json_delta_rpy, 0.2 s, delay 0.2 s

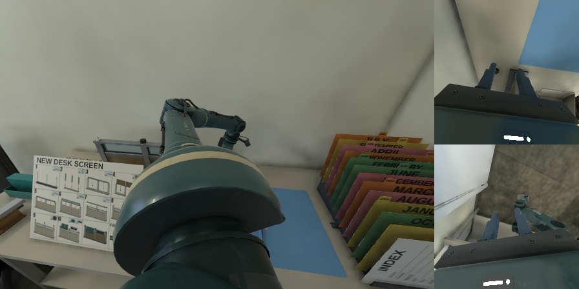R 276 -371 291, 0 0 -100, -96 -28 0, 34. L 182 716 117, -30 12 -95, -39 -92 0, 44. Base. Head 80 31. Camera 45 89 586, 16 85 -51, 98 -18 0

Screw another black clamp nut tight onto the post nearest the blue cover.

{"left": {"position": {"x": -31.8, "y": 24.3, "z": -21.9}, "rotation": {"roll": 0.7, "pitch": 1.9, "yaw": 1.9}}}
